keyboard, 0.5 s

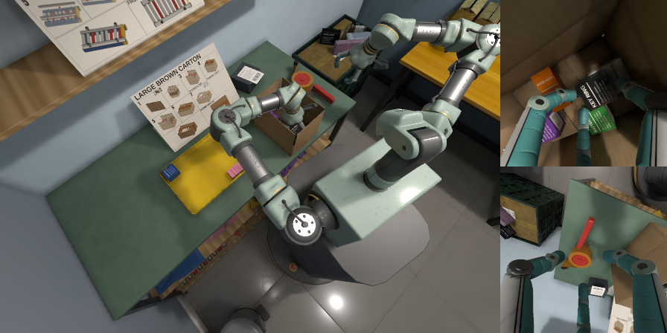R 357 733 744, -19 94 29, -84 0 -54, 65, tips 0 -40 147, 35 20 147, -35 20 146. L 147 896 592, 13 99 11, 67 0 -74, 54, tips 0 63 147, 18 -10 146, -18 -11 147. Base. Camera 1782, -4 91 40, 100 5 0

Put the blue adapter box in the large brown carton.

L> r118 w1
